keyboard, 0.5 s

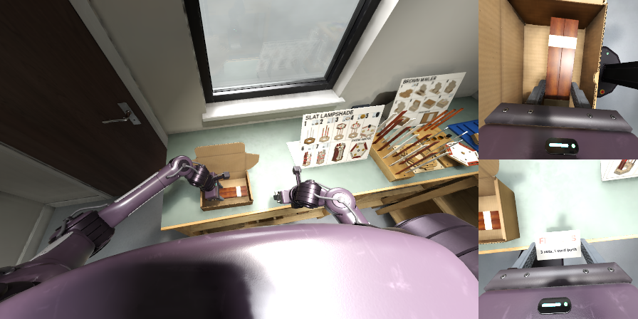R 201 661 227, -4 95 31, 99 0 14, 84. L -88 732 266, 30 95 3, 13 -1 -99, 50. Base. Head -8 58. Camera 788, 0 85 53, 100 0 0

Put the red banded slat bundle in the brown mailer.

R> x5 L> f35 z13
